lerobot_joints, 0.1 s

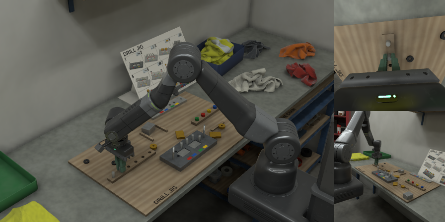R joints -37 56 75 0 49 -53, 552 294 44, 0 0 -100, 100 1 0, 10. Torso joints 481. Base. Camera -458 1136 1163, 56 -62 -55, -74 -68 0
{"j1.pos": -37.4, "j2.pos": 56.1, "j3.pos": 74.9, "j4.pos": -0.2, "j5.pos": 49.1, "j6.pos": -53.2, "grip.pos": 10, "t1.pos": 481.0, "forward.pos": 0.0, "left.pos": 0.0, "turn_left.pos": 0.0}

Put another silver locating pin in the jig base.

{"j1.pos": -37.4, "j2.pos": 53.6, "j3.pos": 74.9, "j4.pos": -0.2, "j5.pos": 51.6, "j6.pos": -53.3, "grip.pos": 0, "t1.pos": 481.2, "forward.pos": 0.0, "left.pos": 0.1, "turn_left.pos": 0.0}
